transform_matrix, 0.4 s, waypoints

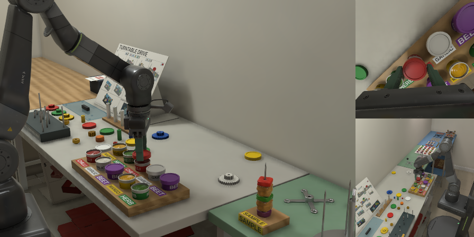R 477 -8 82, 0 0 -100, -52 -85 0, 57. Base. Camera -24 -1276 629, 42 85 -31, 89 -45 -2
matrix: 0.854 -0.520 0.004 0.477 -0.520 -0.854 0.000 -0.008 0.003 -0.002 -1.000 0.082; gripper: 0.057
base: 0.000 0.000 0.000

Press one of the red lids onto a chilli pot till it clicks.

matrix: 0.854 -0.520 -0.003 0.478 -0.520 -0.854 -0.001 -0.008 -0.002 0.003 -1.000 0.063; gripper: 0.045
